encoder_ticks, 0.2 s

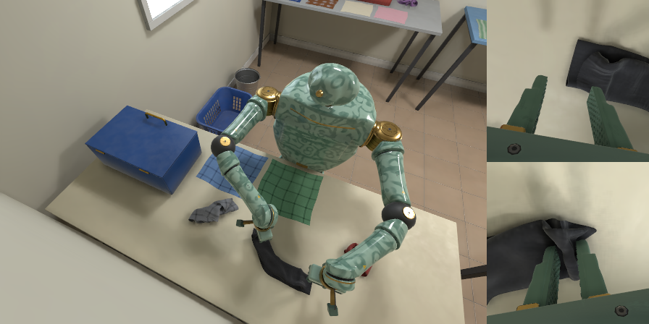R joints 106 15 -106 79 -112 89 -93, 572 -63 16, 0 -1 -100, -77 -64 0, 19. L joints 98 23 -80 58 119 -113 76, 661 192 71, 0 -1 -100, 6 -100 1, 42. Torso joints 203. Base. Camera 858 -20 960, -51 -23 -83, -42 91 1
3255,2221,837,2949,773,3059,990,19,3163,2304,1135,2711,3396,760,2908,42,203,0,0,2048

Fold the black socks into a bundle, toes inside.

3252,2220,837,2945,772,3055,991,16,3163,2303,1135,2709,3396,760,2907,42,203,0,0,2048
